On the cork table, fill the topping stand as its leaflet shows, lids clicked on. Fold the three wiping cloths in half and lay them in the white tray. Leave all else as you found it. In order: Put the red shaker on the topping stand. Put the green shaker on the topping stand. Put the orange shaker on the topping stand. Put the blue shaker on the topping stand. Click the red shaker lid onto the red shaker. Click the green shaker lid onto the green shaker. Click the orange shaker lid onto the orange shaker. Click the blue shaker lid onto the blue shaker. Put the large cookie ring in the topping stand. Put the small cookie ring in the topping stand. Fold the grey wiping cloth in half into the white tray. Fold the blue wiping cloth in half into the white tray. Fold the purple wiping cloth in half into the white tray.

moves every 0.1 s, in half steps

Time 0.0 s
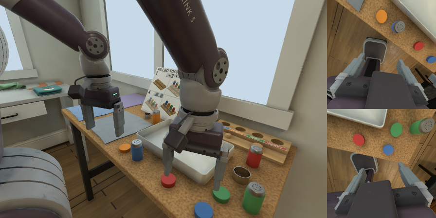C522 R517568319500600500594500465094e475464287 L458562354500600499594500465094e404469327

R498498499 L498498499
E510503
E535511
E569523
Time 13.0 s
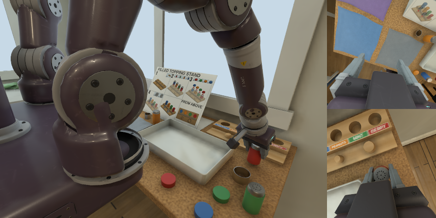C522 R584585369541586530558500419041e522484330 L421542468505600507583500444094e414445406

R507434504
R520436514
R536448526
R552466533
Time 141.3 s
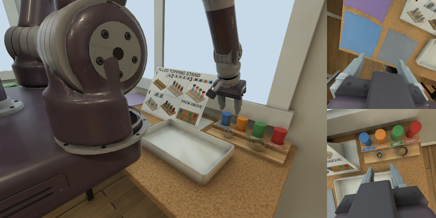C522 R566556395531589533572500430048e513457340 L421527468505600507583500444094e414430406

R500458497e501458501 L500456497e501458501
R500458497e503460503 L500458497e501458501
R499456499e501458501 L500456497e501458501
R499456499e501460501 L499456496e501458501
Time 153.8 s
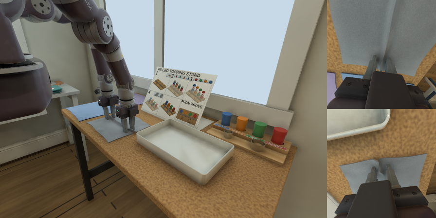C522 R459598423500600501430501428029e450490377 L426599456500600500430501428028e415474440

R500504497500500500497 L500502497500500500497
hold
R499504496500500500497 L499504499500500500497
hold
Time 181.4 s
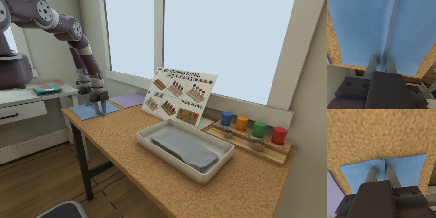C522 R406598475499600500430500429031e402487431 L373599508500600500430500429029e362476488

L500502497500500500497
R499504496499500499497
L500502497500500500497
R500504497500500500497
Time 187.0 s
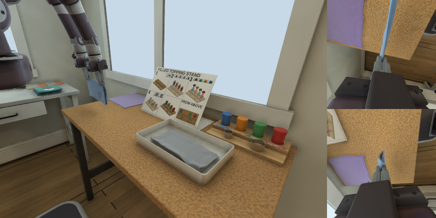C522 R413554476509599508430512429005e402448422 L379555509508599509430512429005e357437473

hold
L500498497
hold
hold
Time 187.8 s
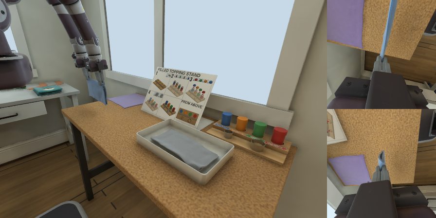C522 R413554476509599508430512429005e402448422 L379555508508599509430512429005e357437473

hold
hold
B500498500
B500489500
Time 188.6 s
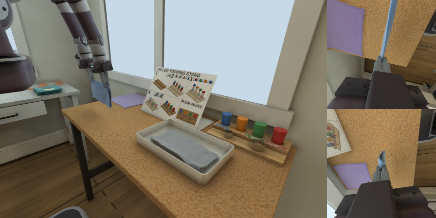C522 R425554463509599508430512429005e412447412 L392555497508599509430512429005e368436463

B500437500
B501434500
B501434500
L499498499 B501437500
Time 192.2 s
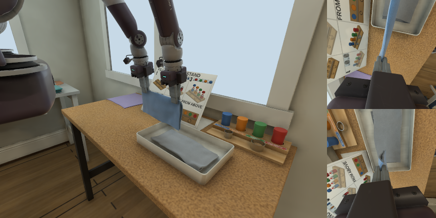C522 R515553401512598513431518430005e480442361 L482554434511599513431517430005e432444407

R570496463 L571496464
R570496463501500499500 L570496463501500496500
R570496463503500497500 L570496463
R570496463 L570496463503500497500
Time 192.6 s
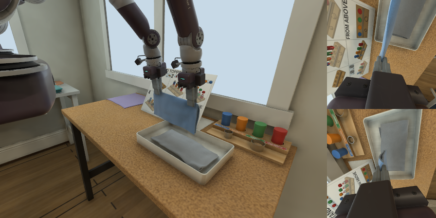C522 R530553393513598514431519430005e488444355 L497554426513598514431518430005e439450401

R568496461501500496500 L568498464
R568500464 L568500464501500496500
R566510467 L566510467501500496500
R556532477 L556532477
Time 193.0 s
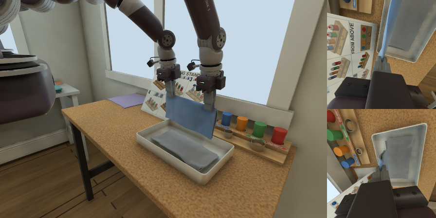C522 R545554386514598514431520430005e495448350 L511555419514598515431520430005e445460396

R541550488501500496500 L543552489
R524550496 L525552498
R511538500 L513540502
R500518500 L501518501
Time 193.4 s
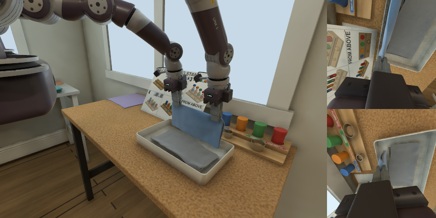C522 R550564385515598515432521430005e501457350 L517565418514598515431520430005e449474395

R497504500 L497504500
hold
hold
hold
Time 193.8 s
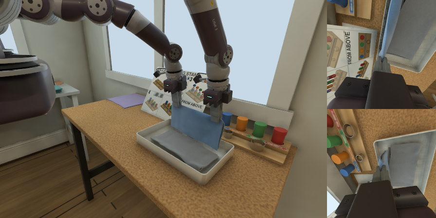C522 R550564385515598515432521430005e501458350 L517565418514598515431520430005e449475395

hold
R496496501 L494498503
R494496503 L494498503
hold
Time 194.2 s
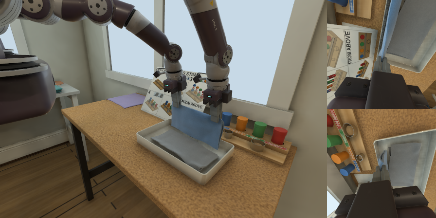C522 R550564386515598515432521430005e501458350 L517565418514598515431520430005e449475395

R496498501501500501500 L496498501
hold
hold
hold
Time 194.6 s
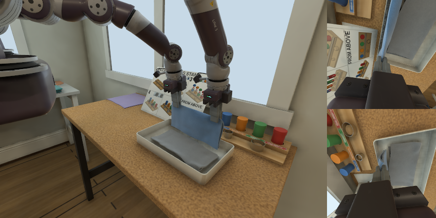C522 R550564386514598515432521430005e501458350 L517566418514598515431520430005e449475395

hold
hold
hold
hold
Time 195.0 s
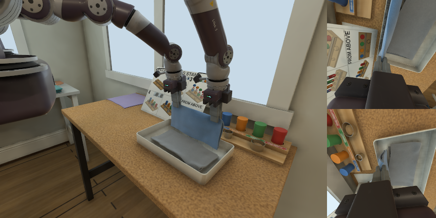C522 R550564386514598515432521430005e501458350 L516566418514598515431520430005e449475395

R497502497 L494502497501500499500
R494506494500500497500 L493508493503500497500
R490512490501502496500 L490512490503500497500
R487514487504502496500 L487514487503500497500
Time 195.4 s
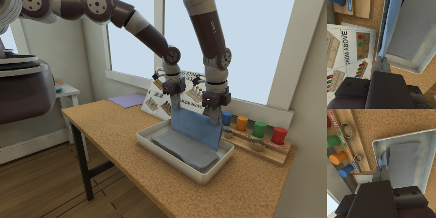C522 R549567384516598516431522431005e501458350 L515568417515598516432522430005e449474394

R485514484504500496500 L486514486504500496500
R482512484504500496500 L483512486506500494500
R482510484504500496500 L482510484506500494500
R482508484506500494500 L480508483504500496500
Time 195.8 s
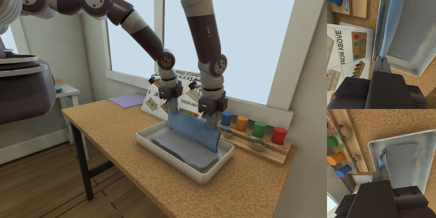C522 R546570381518596519432526431005e501458348 L513571414519596519433527431005e448471392

R482508484506500494500 L482510484504500496500
R482508484504500496500 L482510484504500496500
R482510484504500496500 L480510483504500496500
R483510483504500496500 L483508483504500496500
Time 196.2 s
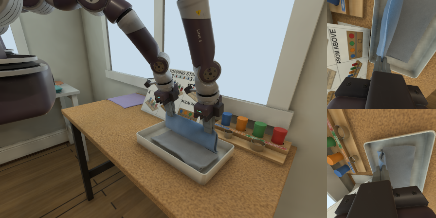C522 R543572378521595522433531432005e499458346 L509573411521595522433531432005e448469389

R485506484 L485508487504500496500
R486504488501500496500 L489504491
L492502494
hold
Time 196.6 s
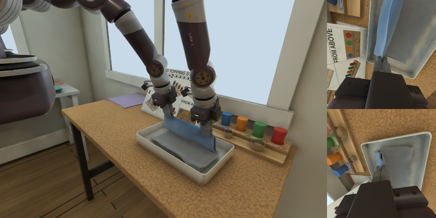C522 R541573376523594523434533433005e497459344 L508574409523595524434533433005e448468388

hold
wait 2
L497496500
R497498497 L496498499
R494504494 L493504496500500497500
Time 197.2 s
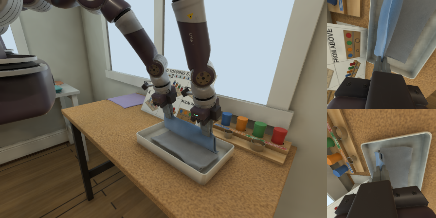C522 R541573376523595523434533433005e497459344 L508574409523595523434533432005e448468388

R489512491501500499500 L489512491
R483518486 L485518487503502497500
R479520481503500497500 L480522483503502497500
R479522481 L479524481503500497500
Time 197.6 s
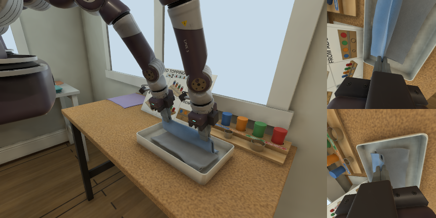C522 R539577373524594524434534433005e494463341 L505578406524594524434534433005e447469386

R479524481503500497500 L480524483503500497500
R479524481503500497500 L482524481503500497500
R480524483503500497500 L482524481501500496500
R480524483 L480524483
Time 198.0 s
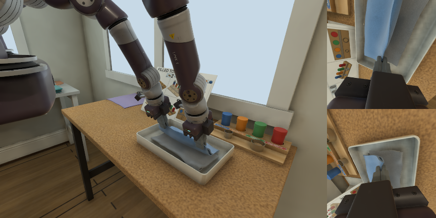C522 R535583370525593526434536434005e488470337 L501584402526593526435536434005e447472383

R480524483501500499500 L480524483
R479524481 L480526483501500499500
R479524481501500499500 L480526483
R480524483 L480526483501500499500e500518489
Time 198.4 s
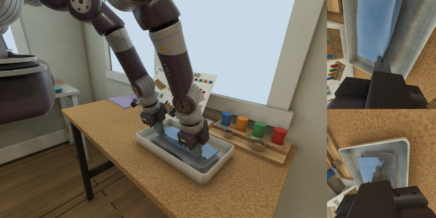C522 R531588366525593526435537434005e484476333 L498589399526593526435537434005e445477381

R482524484501500499500e490518493 L483524483e500518489
R485518487 L485518487
R490512490 L489510491
R493504496
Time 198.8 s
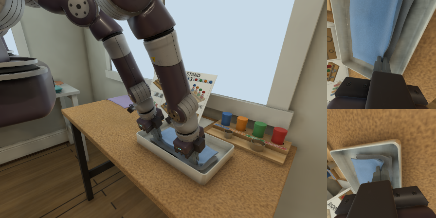C522 R529592363526593527435537434005e482479331 L495594396527593526435537434005e445479379

hold
R497498500
hold
R499498499500500500513 L497500500500500500513
hold
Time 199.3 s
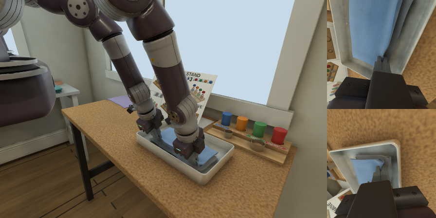C522 R528593363526593527435537434016e482479331 L495594396527593526435537434005e445480379

R497498500 L497498500
hold
hold
hold
R494486497 L494488497
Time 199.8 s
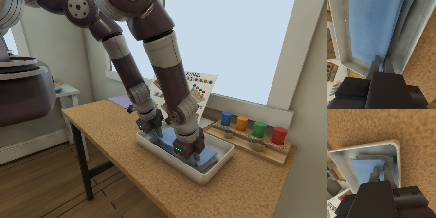C522 R528593363526593527435537434018e482479331 L495594396526593526435537434018e445480379

R492476494 L492476494
R489462491497500500500 L487462490499500501500
R487456490494500503500 L486456488497500506500
R492450494493500507500 L490450493494500508500
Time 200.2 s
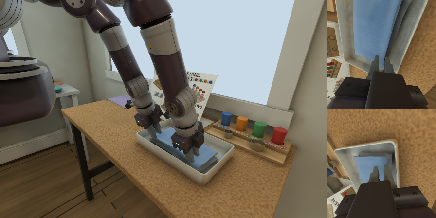C522 R527586361525593525435536433018e481472331 L493587394525593526434536434018e444473378

R496450499490500510500 L492450497490500510500
R497450500487500513500 L494450500487500513500
R497450500487500513500 L494452500487500513500
R497456500489500511500 L496458499489500511500
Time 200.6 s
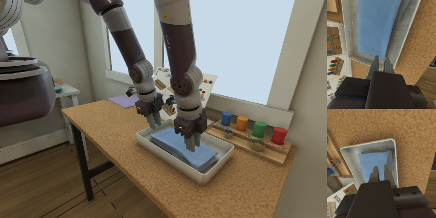C522 R527576361518597518432526431018e491457337 L493577394518597519432526431018e446461381

R497464500490500510500 L496466499490500510500
R496468499491500508500 L496470499490500510500
R496472501493500507500 L496472499491500508500
R496476501493500507500 L499472499493500507500
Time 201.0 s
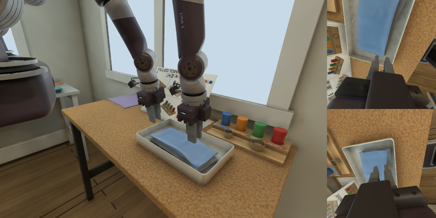C522 R527569362513598513431518430018e499447343 L493571394512598512431517430018e445456383

R494486497494500506500 L497480500496500504500
hold
R496498499
hold
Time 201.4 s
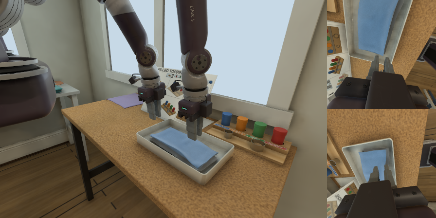C522 R526567361510599510431514429018e499445343 L493568394510599510430515430018e445455383

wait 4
R496498499
hold
R497498497
hold
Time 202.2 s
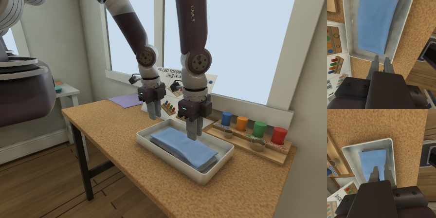C522 R526567361510599510431514429018e499445343 L493568394510599510430515430018e445455383

hold
R479498515499500501540 L480498514499500501540
R461498532499500501540 L461498532499500501540
R443498553499500501540 L443498553497500503531
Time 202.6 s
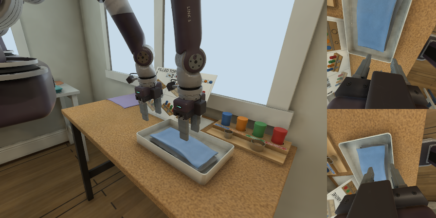C522 R522567365509599509430513429058e498445346 L488568398510599510430514430060e444454386

R432498565499500501512 L431498564497500503500
R427498571497500503500 L424500568497500503500
R425496572497500503500 L424500568497498503500
R425496572497500503500 L424498568497498503500
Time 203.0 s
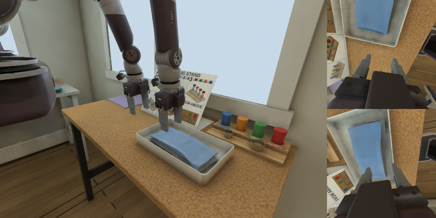C522 R507567380508599507430510429060e488444358 L474568413508599507430511429060e439449397

R424498571497500503500 L425498570497500503500
R425500570497500503500 L424498568499500504500
R425498570 L425498570499500504500
R423498570499500504500 L425498570499500504500
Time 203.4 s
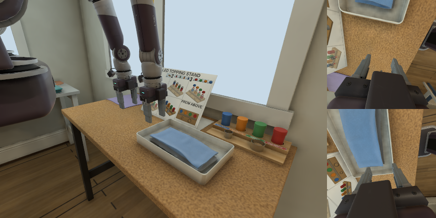C522 R492567395506600505430508429060e476445368 L459568428506600505430508429060e432447409

R423498570499500504500 L425500570497500503500
R425500570499500504500 L427500568497500503500
R427500571499500504500 L425498567499500504500
R427498571 L424498568499500504500
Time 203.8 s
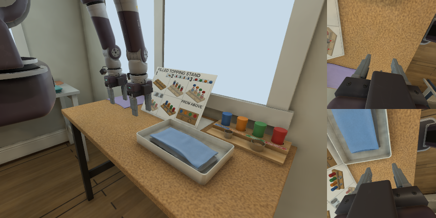C522 R477567410504600503430505429060e464448376 L444568442504600503430505429060e422446421

R425498570499500504500 L424498568497500506500e454502556
R425498570 L427498568e452504554
R427498571499498504500 L427498568499500504500e453506549
R428500570 L427500568499498504500
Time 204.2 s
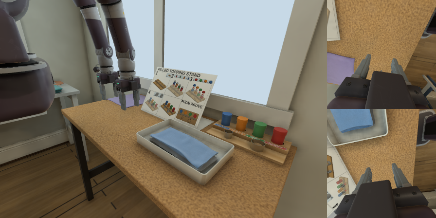C522 R461567425502600500430502429060e454454382 L428568457502600500430502429060e412446432

R430498568499500504500 L428498567499498504500
R443498553 L443498553
R458498538 L460498536500500503500
R479498518 L480496517
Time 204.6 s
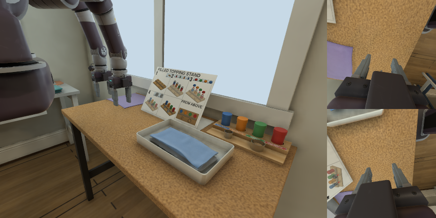C522 R451567435501600499430500429060e446461385 L418569467501600499430500428060e403448438

L494496506
hold
hold
hold
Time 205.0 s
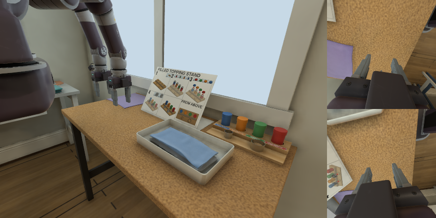C522 R450567435500600500430500429060e446461386 L418568468500600499430500428060e403448439

hold
R503498497 L501498496
L504498493
hold
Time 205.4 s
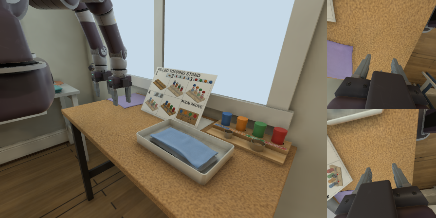C522 R451567435500600500430500429060e446461386 L418569467500600499430500428060e403448438

hold
hold
hold
B504503500
B510510500
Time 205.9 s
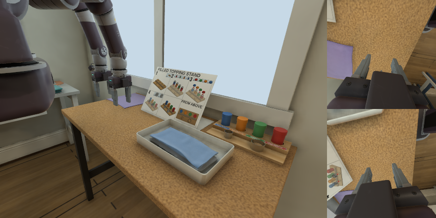C522 R451567436500600500430500429060e446461386 L418568467500600500430500428060e403448439

B518518500
B526525500
B534532500
R500500503 B540538500
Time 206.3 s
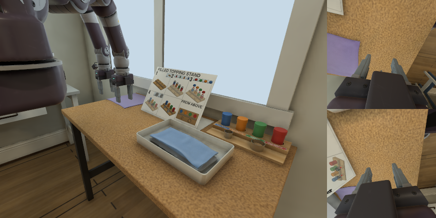C522 R451567449500600500430501429060e446462400 L418568481500600500430500428060e403449453

B544542500
B547545500
B550548500
B551549501
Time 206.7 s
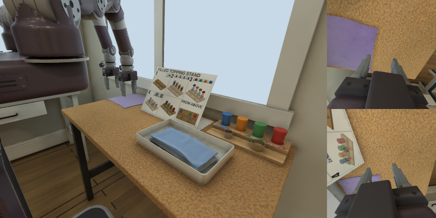C522 R452567477500600500430500429060e447462427 L419568508500600500430500428060e404449480

B550548501
B547546500
B544542500
B539537500
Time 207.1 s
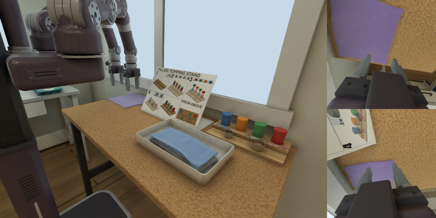C522 R452568505500600500430500429060e447461454 L419569537500600499430499428060e404448507

B534532500
B526526500
B519518500
B511510500
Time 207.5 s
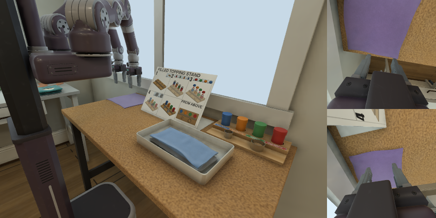C522 R452568521500600500430500429060e447461470 L419569553500600499430499428060e404448523

hold
hold
hold
hold
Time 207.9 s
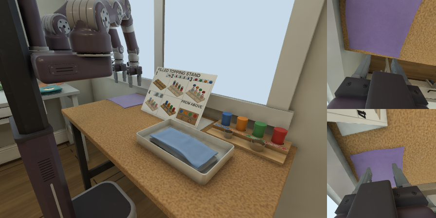C522 R452567521500600500430500429060e447461472 L419568553500600500430500428060e404448525

hold
hold
hold
hold
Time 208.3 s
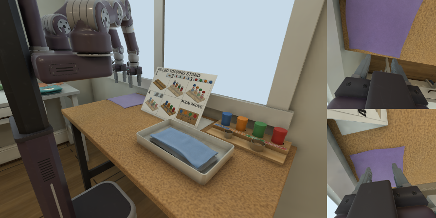C522 R452567522500600500430500429060e447461472 L419569554500600499430500428060e404448525

R503512497 L503510500
R506528503 L506528506
R510546507 L510546513
R513556510 L512554516
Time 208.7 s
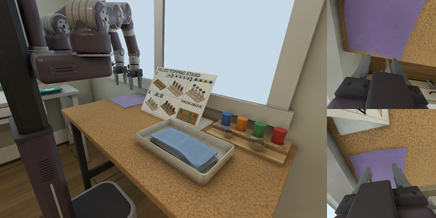C522 R453573523500600500430500429060e448467473 L420574555500600499430499428060e405454527

R513562510 L514560514
R513558510 L513558513503502500500
R511546506 L510546510
R508532503 L506530506
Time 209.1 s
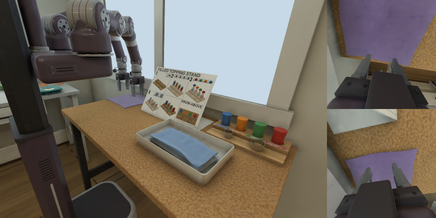C522 R456585525500600499430500429060e449480475 L423586558500600500430499429060e408466530

R503514500 L503514500
R500504497501500501500
hold
hold
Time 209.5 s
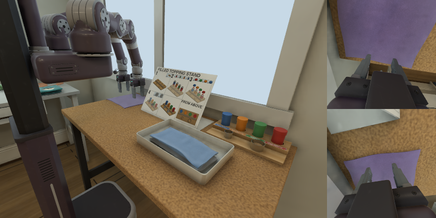C522 R456587526500600500430500429060e450483475 L423588559500600500430500429060e408468530

R500512500 L500512500
R500528500 L499528501
R499540499 L499538501
R499536499501500499500 L500534500
